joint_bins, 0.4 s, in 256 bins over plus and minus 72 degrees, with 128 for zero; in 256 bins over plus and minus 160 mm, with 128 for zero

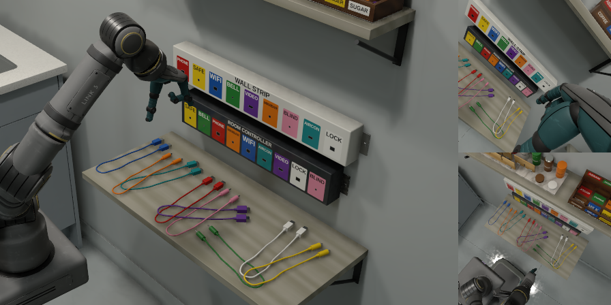R joints -72 -49 -48 66 -49 100 -6, 327 -227 488, 0 0 -100, 100 0 0, 61, tips 13 -11 103, 13 89 104, 5 37 63. Torso joints 575. Base. Camera -324 -1160 1139, 55 63 -55, 77 -64 3

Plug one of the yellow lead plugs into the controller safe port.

128 128 128 128 128 128 128 192 128 128 128 128 128 128 128 128 128 128 162 120 137
